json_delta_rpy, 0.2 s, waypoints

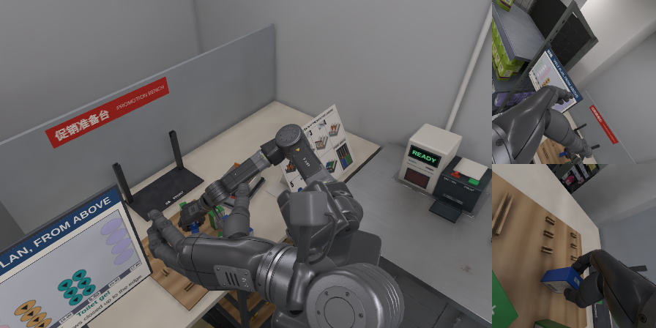R 539 -253 958, 23 -25 -94, 74 68 0, 25, tips 15 25 124, 23 66 125, 7 65 125, -9 40 59, -21 39 53. L 140 181 1668, 64 -75 -18, -74 -66 11, 96, tips 15 12 123, 21 -106 124, 4 -106 125, -13 -107 122, -28 -104 102. Base. Camera -58 431 1999, 35 -68 -65, -91 -41 -6

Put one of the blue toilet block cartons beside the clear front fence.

{"right": {"position": {"x": 0.0, "y": 0.0, "z": 20.0}, "grip": 0.11, "thumb": {"thumb_x": 0.9, "thumb_y": 12.6, "thumb_z": -2.9}, "index": {"index_x": -0.8, "index_y": -5.7, "index_z": -1.6}, "middle": {"middle_x": -0.2, "middle_y": -6.5, "middle_z": -2.6}, "ring": {"ring_x": -1.0, "ring_y": 1.6, "ring_z": -2.9}, "little": {"little_x": 0.4, "little_y": 0.3, "little_z": -0.9}}, "left": {"position": {"x": -0.5, "y": -0.1, "z": -0.3}, "rotation": {"roll": 0.0, "pitch": 0.1, "yaw": 0.0}, "thumb": {"thumb_x": 0.0, "thumb_y": -0.1, "thumb_z": 0.0}, "middle": {"middle_x": 0.0, "middle_y": 0.1, "middle_z": 0.0}}, "base": {"forward": -0.1, "left": -0.6, "turn_left": 0.0}}
